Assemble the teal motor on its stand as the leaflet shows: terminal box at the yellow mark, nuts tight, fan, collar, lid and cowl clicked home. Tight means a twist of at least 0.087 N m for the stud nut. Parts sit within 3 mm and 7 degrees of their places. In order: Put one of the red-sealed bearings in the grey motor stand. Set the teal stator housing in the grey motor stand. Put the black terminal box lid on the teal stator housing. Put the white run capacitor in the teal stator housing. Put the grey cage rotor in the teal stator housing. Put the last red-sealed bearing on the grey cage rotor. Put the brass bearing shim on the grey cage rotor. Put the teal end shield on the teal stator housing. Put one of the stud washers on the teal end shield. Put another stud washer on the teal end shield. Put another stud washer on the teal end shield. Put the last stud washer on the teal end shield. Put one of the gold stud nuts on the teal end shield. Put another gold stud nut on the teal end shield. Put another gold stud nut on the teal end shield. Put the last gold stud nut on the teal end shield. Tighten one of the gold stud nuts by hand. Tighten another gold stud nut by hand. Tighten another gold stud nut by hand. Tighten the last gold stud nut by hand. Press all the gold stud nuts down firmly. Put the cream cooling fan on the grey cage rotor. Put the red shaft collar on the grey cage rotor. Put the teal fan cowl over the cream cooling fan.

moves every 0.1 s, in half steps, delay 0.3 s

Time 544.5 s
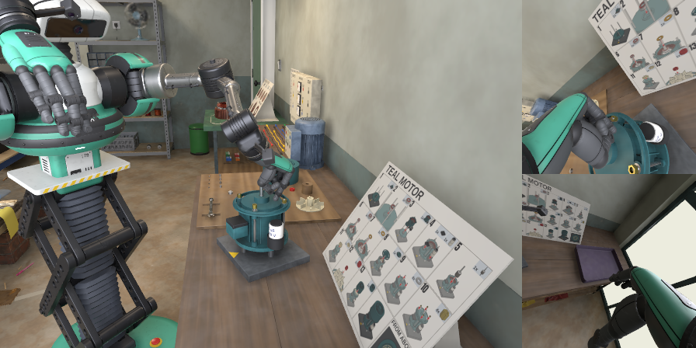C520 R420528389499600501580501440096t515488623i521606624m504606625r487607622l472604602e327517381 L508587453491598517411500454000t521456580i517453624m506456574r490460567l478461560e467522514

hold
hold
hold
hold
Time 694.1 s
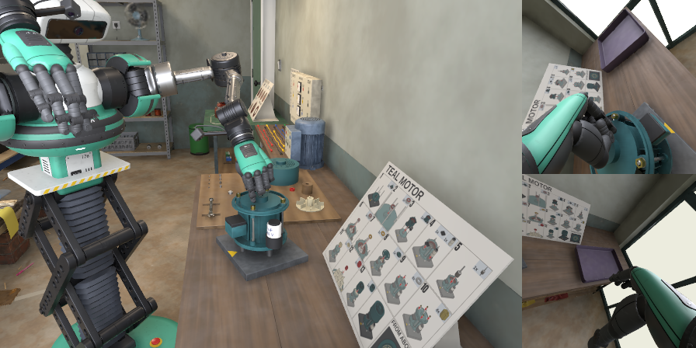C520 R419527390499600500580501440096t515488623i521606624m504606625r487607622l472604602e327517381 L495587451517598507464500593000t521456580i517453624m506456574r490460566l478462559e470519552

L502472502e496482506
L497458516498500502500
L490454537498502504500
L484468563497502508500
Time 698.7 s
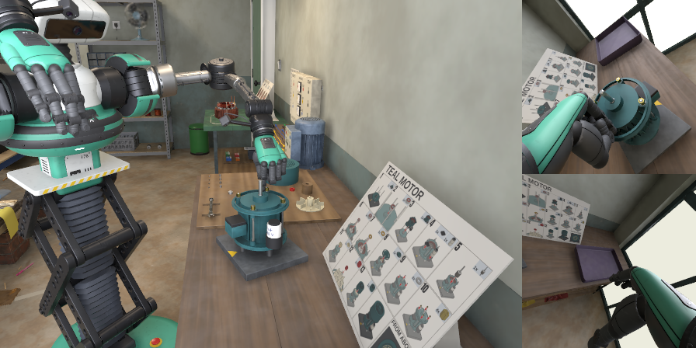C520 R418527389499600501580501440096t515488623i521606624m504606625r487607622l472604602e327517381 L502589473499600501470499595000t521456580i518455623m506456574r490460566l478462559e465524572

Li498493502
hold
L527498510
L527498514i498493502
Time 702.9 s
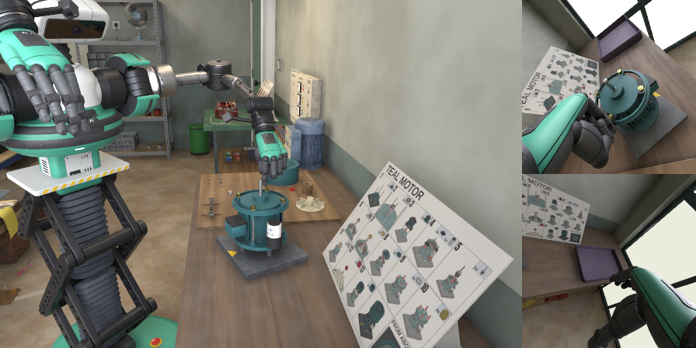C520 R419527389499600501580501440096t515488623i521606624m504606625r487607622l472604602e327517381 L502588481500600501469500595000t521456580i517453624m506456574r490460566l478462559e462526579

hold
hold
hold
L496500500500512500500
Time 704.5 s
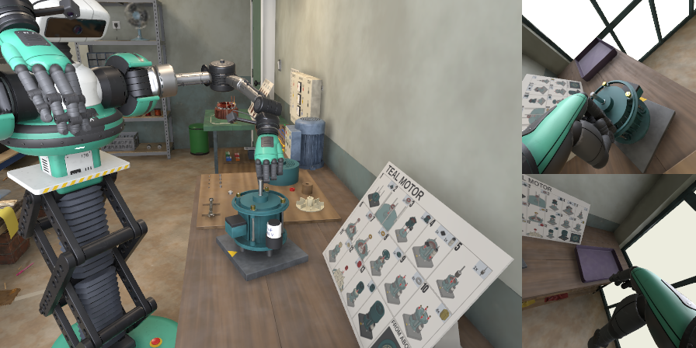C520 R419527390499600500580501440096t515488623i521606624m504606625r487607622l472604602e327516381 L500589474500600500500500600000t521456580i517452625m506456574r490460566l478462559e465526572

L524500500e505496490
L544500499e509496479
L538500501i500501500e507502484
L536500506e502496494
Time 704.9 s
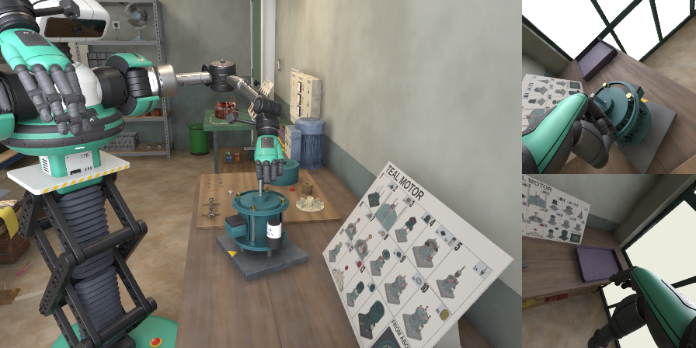C520 R419527390499600500580501440096t515488623i521606624m504606625r487607622l472604602e327516381 L500589474500600500500500600000t521456580i517452625m506456574r490460566l478462559e466526571

L536500508i499497501e500500500
L535498510e498502506
L533498512498498496500i499497501e498500506
L535500510i498497501
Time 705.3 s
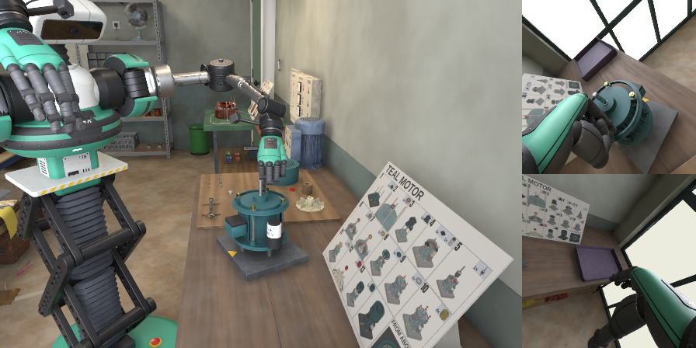C520 R417527389500600501580500440096t515488623i521606624m504606625r487607622l472604602e327517381 L502589473499600501501499600000t521456580i518455624m506456574r490460566l478462559e467525568

L535500510i498499500
L535500510
Li498502499
Li498501499
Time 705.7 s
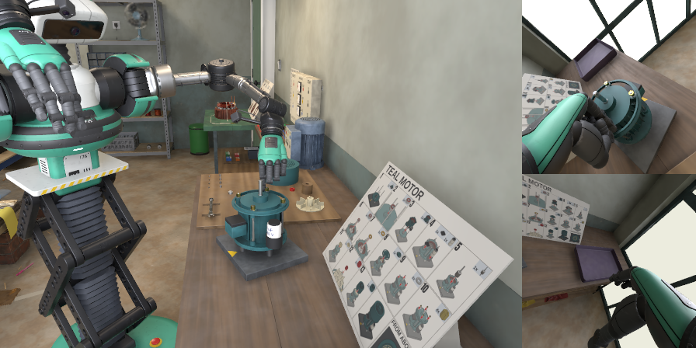C520 R418527389500600501580500440096t515488623i521606624m504606625r487607622l472604602e327517381 L502589474498600500502500600000t521456580i518451625m506456574r490460566l478462559e466525569

Li498503499
hold
Li498505499
L536502508i498504499
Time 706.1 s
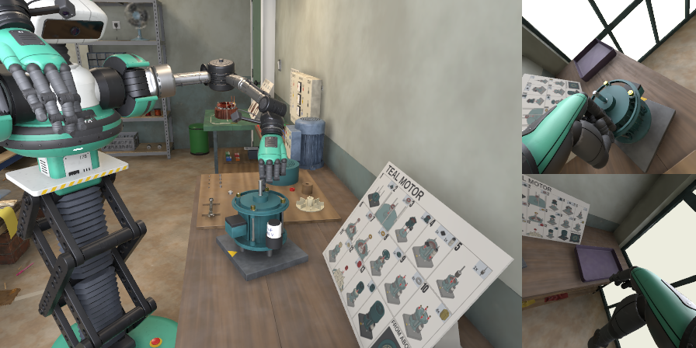C520 R417527389500600501580501440096t515488623i521606624m504606625r487607622l472604602e327517381 L502589475498600500503500600000t521456580i518448626m506456574r490460566l478462559e466525569

L537500510i498505498
L537500514
L537500514i499506498
L537498516i499506498
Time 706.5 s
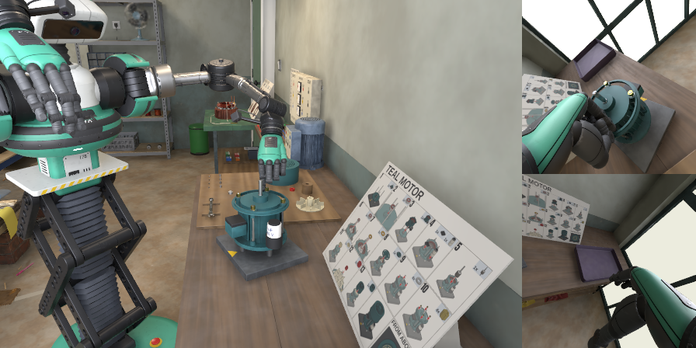C520 R417527389500600501580501440096t515488623i521606624m504606625r487607622l472604602e327517381 L502589475498600500503500600000t521456580i517449626m506456574r490460566l478462559e466525569

L537498518
L535498522i500509497
L534498524i500510497
L534498524i499511497
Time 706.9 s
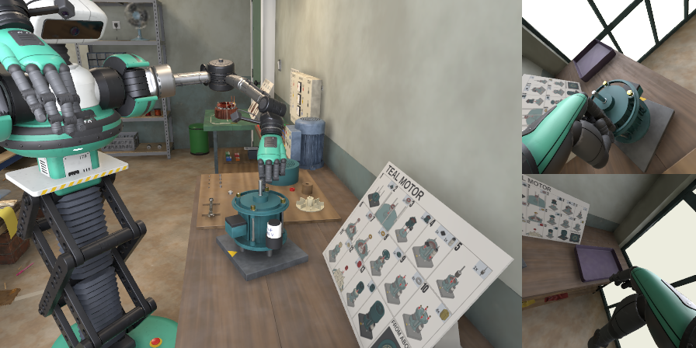C520 R417527389500600501580501440096t515488623i521606624m504606625r487607622l472604602e327517381 L502589475498600500503500600000t521456580i517448626m506456574r490460566l478462559e466526570

L532498526
L528496526i500515496
L524494524i502519494
L510496505i500506498
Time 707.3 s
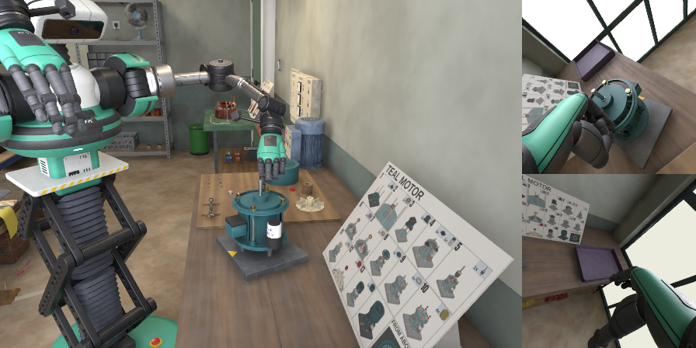C520 R418527389500600501580501440096t515488623i521606624m504606625r487607622l472604602e327517381 L501589477498600500503500600000t521456580i516442627m506456574r490460566l478462559e465526572

L509494489i500499500
L503494486i500499501
Li500498501
hold
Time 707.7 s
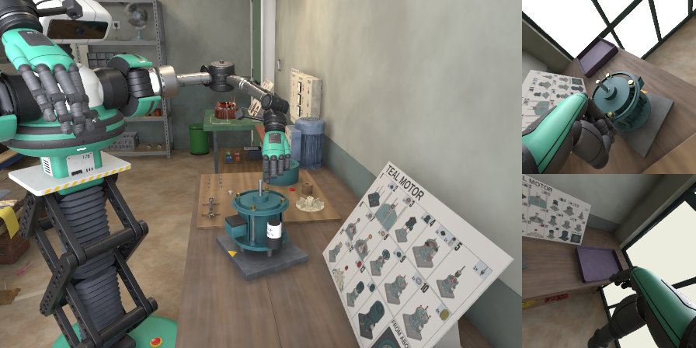C520 R420527390499600500580501440096t515488623i521606624m504606625r487607622l472604602e328517381 L506588481499600499501501600000t521457581i518457623m506456574r490460566l478462559e464526575

Li499497501
hold
hold
L480502497500506500500
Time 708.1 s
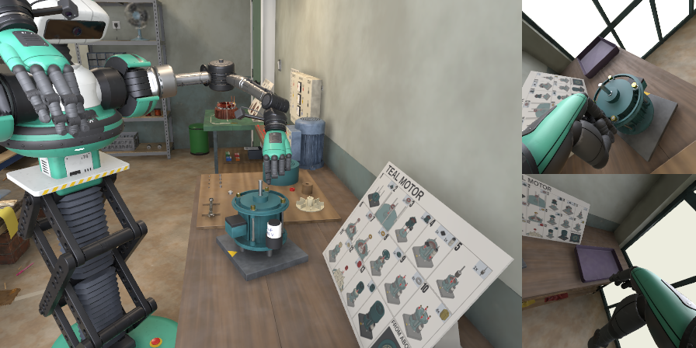C520 R419527389499600501580501440096t515488623i521606624m504606625r487607622l472604602e327517381 L506587479500600500501500600000t521456580i518454624m506456574r490460566l478462559e465526573

L464506494500510500500
L471506484
L488506475500502500500
L496504476
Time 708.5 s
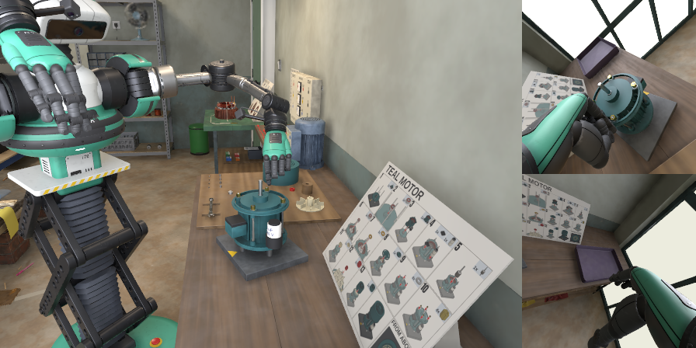C520 R419527390499600501580501440096t515488623i521606624m504606625r487607622l472604602e327517381 L504588479500600500502500600000t521456580i517453624m506456574r490460566l478462559e465526573

L499504484
hold
hold
hold
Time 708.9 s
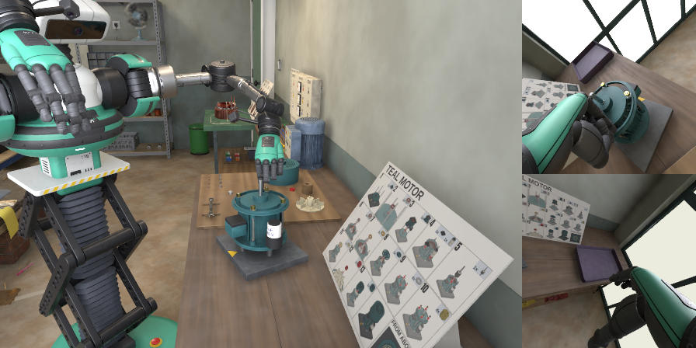C520 R419527390499600500580501440096t515488623i521606624m504606625r487607622l472604602e327517381 L501589475500600500505500600000t521456580i517453624m506456574r490460566l478462559e466526571

L526498500
L548500497
L542500499e507498482
L542498505i499496501e503492492
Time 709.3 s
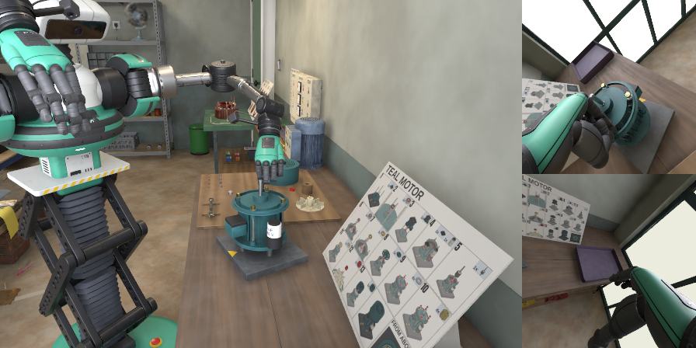C520 R419527390499600500580501440096t515488623i521606624m504606625r487607622l472604602e327517381 L501589474500600500505500600000t521456580i517453624m506456574r490460566l478462559e466526570

L540498509
L539498513i499496501
L539500515i498496501
L539500515i497496501
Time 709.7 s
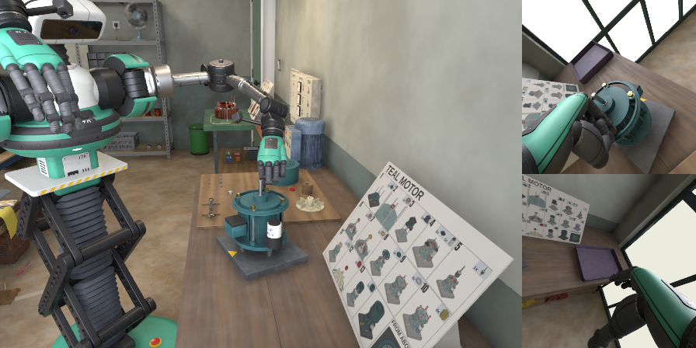C520 R417527389500600501580500440096t515488623i521606624m504606625r487607622l472604602e327517381 L502589473498600501507499600000t521456580i518455624m506456574r490460566l478462559e467526567

L539502511i497496501
Li498504499
hold
Li497502499
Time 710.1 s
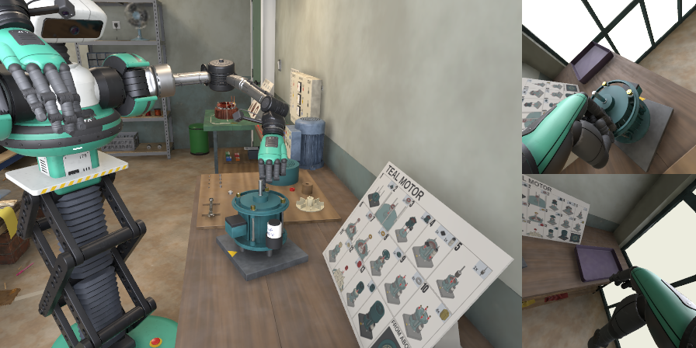C520 R417527390500600501580500440096t515488623i521606624m504606625r487607622l472604602e327517381 L502589475498600500507500600000t521456580i518447626m506456574r490460566l478462559e467526569

Li497504498
Li498506498
Li498505498
L542500509i499506498
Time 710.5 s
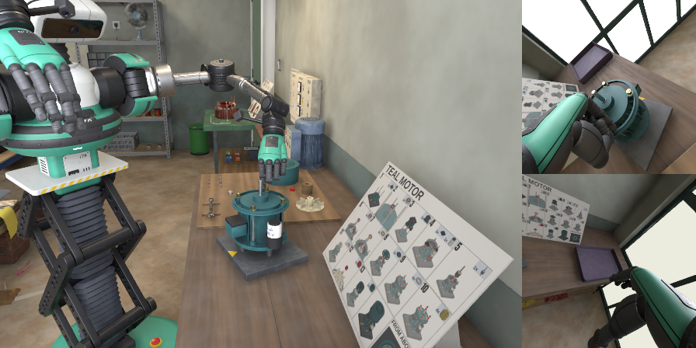C520 R417527390500600501580500440096t515488623i521606624m504606625r487607622l472604602e327517381 L502589475497600500508500600000t521456580i518448626m506456574r490460566l478462559e467526569

L541500513
Li499506498
hold
Li499508497
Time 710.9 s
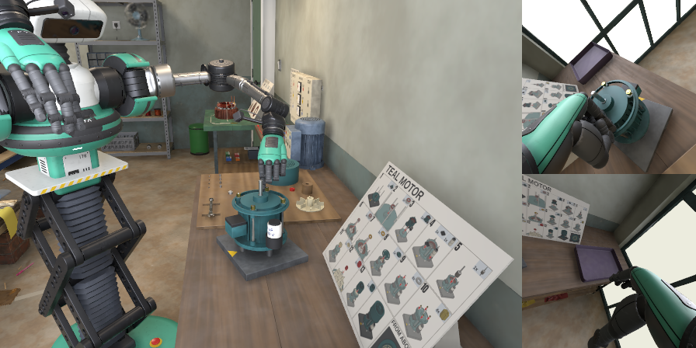C520 R417527389500600501580500440096t515488623i521606624m504606625r487607622l472604602e327517381 L502589475497600500508500600000t521456580i518450625m506456574r490460566l478462559e467526569

Li499509497
Li500509497
Li499500500
Li500498501
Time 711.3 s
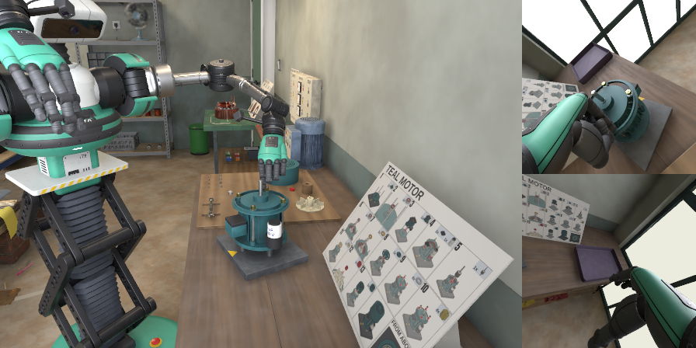C520 R417527389500600501580500440096t515488623i521606624m504606625r487607622l472604602e327517381 L502589476497600500508500600000t521456580i517449625m506456574r490460566l478462559e466526569

L492496501
L494496504i500497501
hold
hold
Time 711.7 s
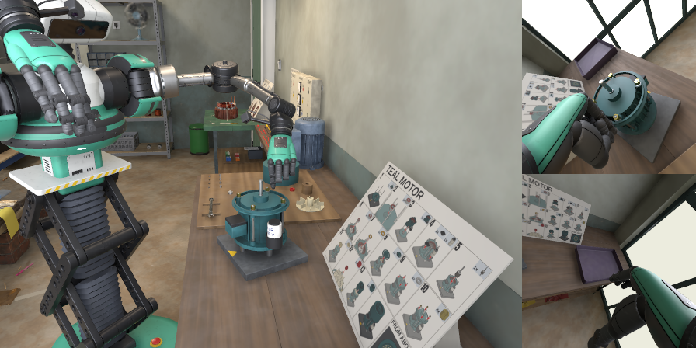C520 R420527390499600500580501440096t515488623i521606624m504606625r487607622l472604602e327517381 L508590477499600500505500600000t521456580i518455624m506456574r490460566l478462559e467526569

hold
L498496504
L491492509
L493490510
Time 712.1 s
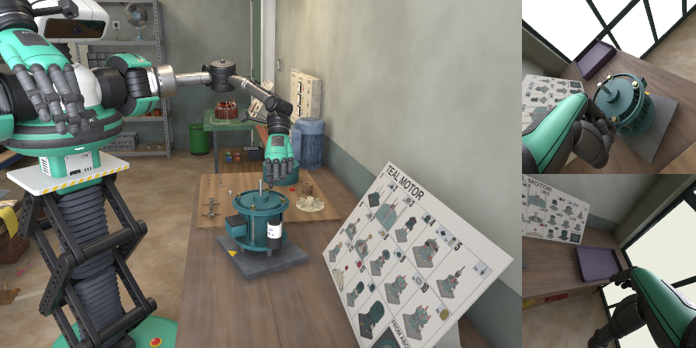C520 R419527390499600501580501440096t515488623i521606624m504606625r487607622l472604602e327517381 L507589477500600500505500600000t521456580i518453624m506456574r490460566l478462559e466526570

L499492508
L502494504
hold
hold
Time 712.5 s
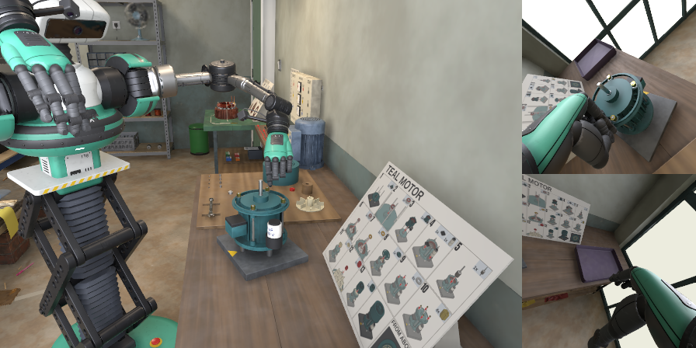C520 R419527390499600501580501440096t515488623i521606624m504606625r487607622l472604602e327517381 L506588479500600500505500600000t521456580i518453624m506456574r490460566l478462559e465526571

hold
hold
hold
L498486500500498500500
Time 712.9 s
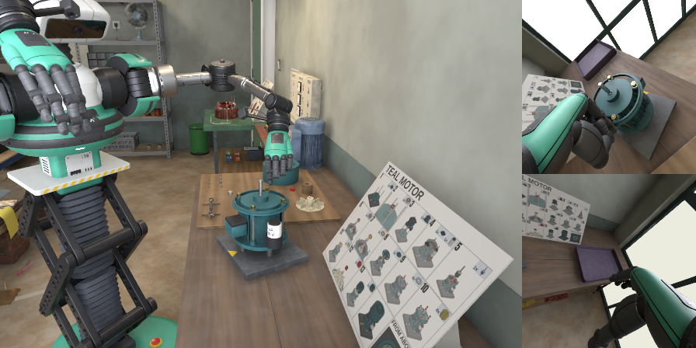C520 R419527390499600501580501440096t515488623i521606624m504606625r487607622l472604602e327517381 L507587479500600500505500600000t521456580i518453624m506456574r490460566l478462559e465526572

L494476500500494500500
L482480497500482500500
L472492496500472500500
L466498496500468500500
L464498494500466500500
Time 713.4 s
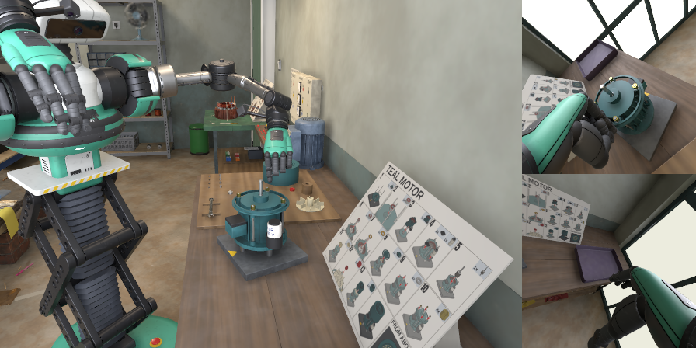C520 R419527390499600501580501440096t515488623i521606624m504606625r487607622l472604602e327517381 L506585479500600500503500600000t521456580i518453624m506456574r490460566l478462559e465525573

L464500494500464500500
L464498494500464500500
L462498493500464500500
L462498493500464502500e496492504
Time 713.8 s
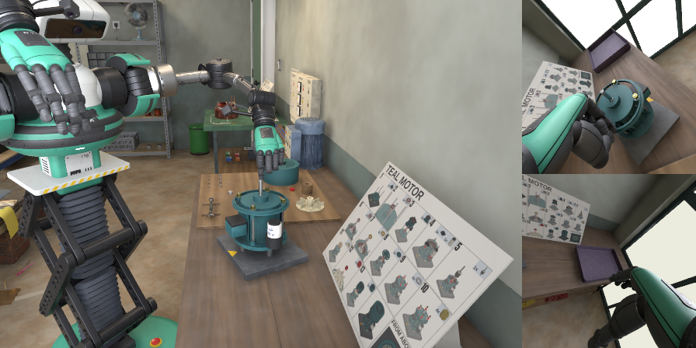C520 R419527390499600501580501440096t515488623i521606624m504606625r487607622l472604602e327517381 L500584478500600500480500598000t521456580i518453624m506456574r490460566l478462559e462524578

L464500496500464502500
L464498494500464500500
L464500494502464500500
L466500494502464500500
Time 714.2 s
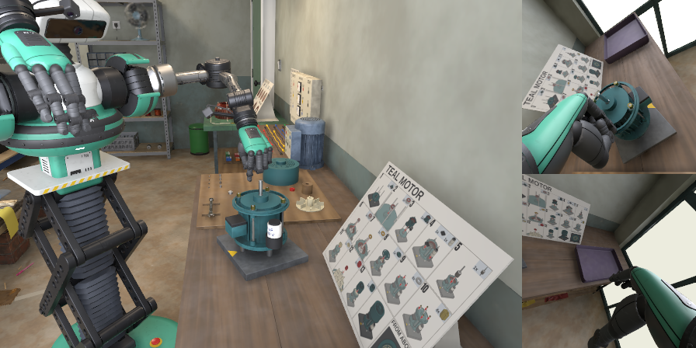C520 R419527390499600501580501440096t515488623i521606624m504606625r487607622l472604602e327517381 L492584477500600500454500589000t521456580i518453624m506456574r490460566l478462559e461524580

L466500494500464500500
L464498496500464500500e512486475
L464498496500464500500e514480467
L466500494502464500500
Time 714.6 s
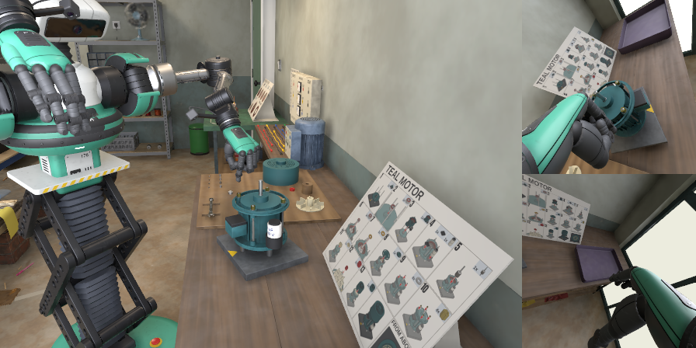C520 R419527390499600501580501440096t515488623i521606624m504606625r487607622l472604602e327516381 L484584476500600500432500573000t521456580i518453624m506456574r490460566l478462559e462523578

L470500492502464500500
L474498492500464500500
L481498491500464500500
L489500489502466500500
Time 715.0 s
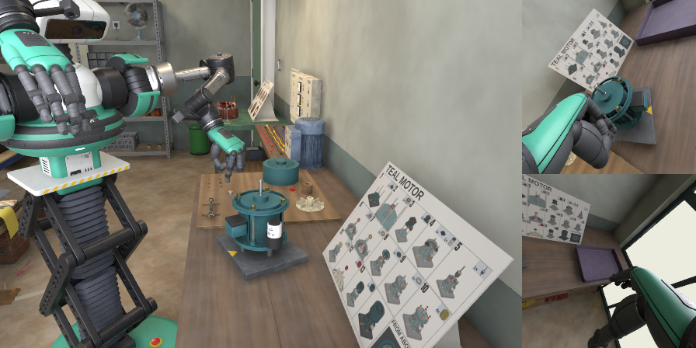C520 R419527390499600500580501440096t515488623i521606624m504606625r487607622l472604602e327517381 L477583474501600500414501552000t521456580i518453624m506456574r490460566l478462559e465519571

L497500486502466502500e512484443
L505500482500464502500e510484445
L517498481500464500500
L523498480502464500500
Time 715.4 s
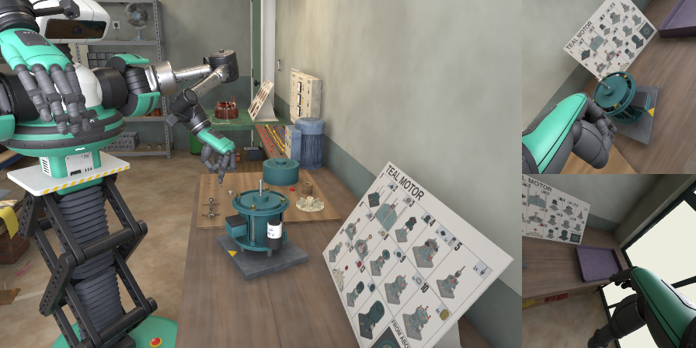C520 R419527390499600500580501440096t515488623i521606624m504606625r487607622l472604602e327517381 L472583472501600500404501527000t521456580i518453624m506456574r490460566l478462559e468517561

L525500480502466500500
L523502481500470498500
L515514489500482498500
L506522496500492500500
